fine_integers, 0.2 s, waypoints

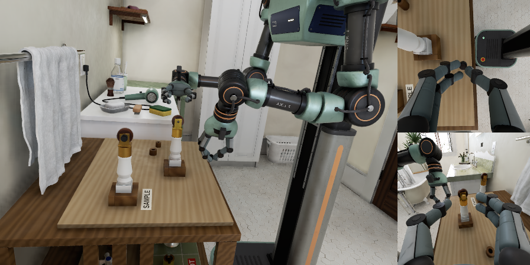R 444 -2 230, 3 99 -17, 100 -3 -2, 45, tips 0 -32 145, 12 30 146, -12 30 146. L 333 173 101, 4 -39 -92, -100 3 -6, 4, tips 0 10 145, 12 -14 147, -12 -8 146. Base. Camera 465 878 395, -11 -95 -30, -99 8 10
44429,-164,23025,-13640,-13064,-11321,4480,0,-3158,14530,1152,3027,14629,-1151,3036,14635,33275,17263,10095,19799,-20710,4606,422,0,1047,14530,1152,-1408,14687,-1152,-763,14566,0,0,0

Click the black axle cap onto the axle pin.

44149,-691,23102,-13598,-13025,-11368,4506,0,-3210,14520,1151,3038,14622,-1151,3047,14628,33082,16828,10296,19825,-20742,4601,0,0,778,14423,1152,-608,14387,-1152,-663,14466,21,2883,574
